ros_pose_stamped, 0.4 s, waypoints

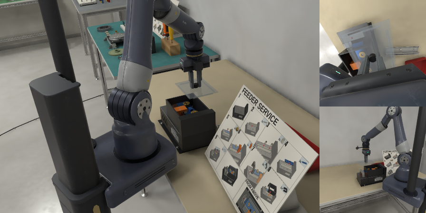R 441 81 1039, -1 0 -100, 92 -39 -1, 21. Base. Camera -449 -792 1629, 54 69 -48, 75 -66 -10
pose: {position: {x: 0.4410, y: 0.0807, z: 1.0386}, orientation: {x: -0.835, y: -0.551, z: 0.004, w: 0.002}}
gripper: {position: 0.0208}
base: {forward: 0.0000, left: 0.0000, turn_left: 0.000}

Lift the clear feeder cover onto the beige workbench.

pose: {position: {x: 0.5766, y: 0.1217, z: 1.0290}, orientation: {x: -0.835, y: -0.551, z: 0.001, w: 0.001}}
gripper: {position: 0.0000}
base: {forward: 0.0000, left: -0.0002, turn_left: 0.000}
